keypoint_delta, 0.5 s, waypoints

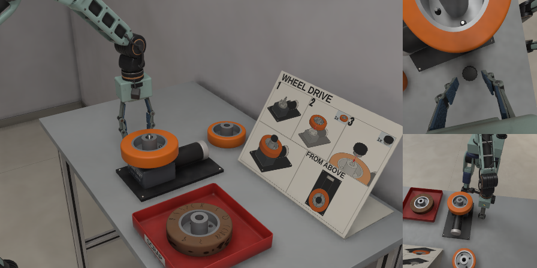R -194 704 1253, 1 100 0, -89 1 -45, 68. Base. Camera 779, 0 49 87, 100 0 0

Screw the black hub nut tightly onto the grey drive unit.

R500545499502500499502500499
